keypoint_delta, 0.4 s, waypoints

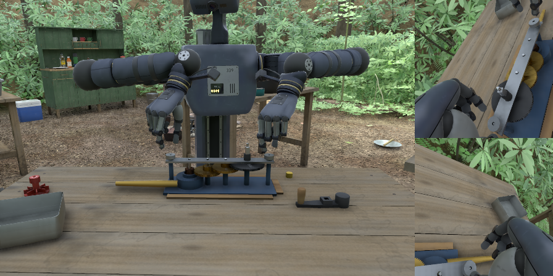R -103 228 776, 0 100 0, -58 0 -81, 23, tips 15 20 124, 16 73 125, 6 43 74, -10 40 66, -22 39 60. L 159 240 774, 0 100 1, 65 -1 76, 24, tips 15 -20 124, 15 -74 126, 7 -43 74, -10 -40 66, -21 -39 59. Base. Camera 360, 0 27 96, 100 1 0

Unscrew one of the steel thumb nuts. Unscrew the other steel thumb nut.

R501512506511500495490499502t500500500i500500500m500500499r500500500l501500499 L500500500504500503498501496t500499500i499499500m500500500r500500500l500500500 B500500500
